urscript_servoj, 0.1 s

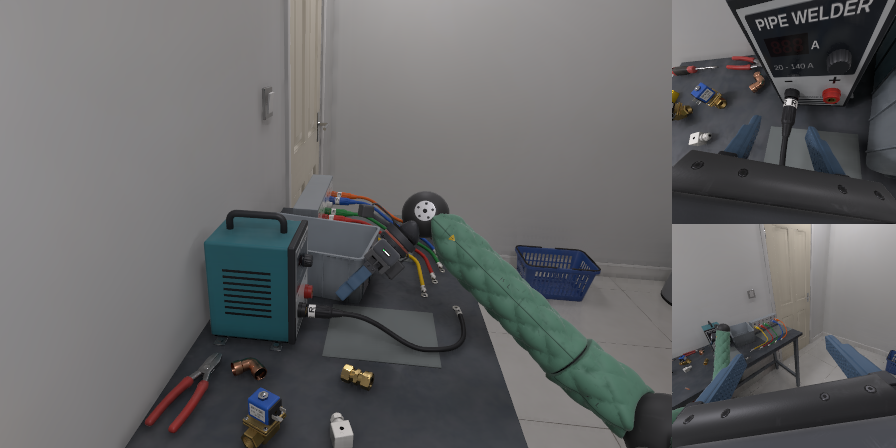R joints 73 43 -63 143 33 -49 -131, 576 59 464, 56 82 -14, 83 -55 13, 110. L joints 32 15 55 95 -57 -90 -170, 478 939 109, -36 64 -68, 91 10 -39, 62. Torso joints 749. Camera -243 806 540, 91 20 -37, 22 -97 3
servoj([1.2744, 0.7432, -1.1047, 2.4907, 0.5751, -0.8637, -2.2823]) # right
rq_move(0) # right
servoj([0.5512, 0.2599, 0.9603, 1.6572, -0.9900, -1.5758, -2.9737]) # left
rq_move(111) # left
set_torso([0.749])

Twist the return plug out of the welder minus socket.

servoj([1.2741, 0.7445, -1.1044, 2.4901, 0.5759, -0.8619, -2.2827]) # right
servoj([0.5198, 0.3018, 0.9406, 1.5546, -1.0445, -1.5765, -2.9815]) # left
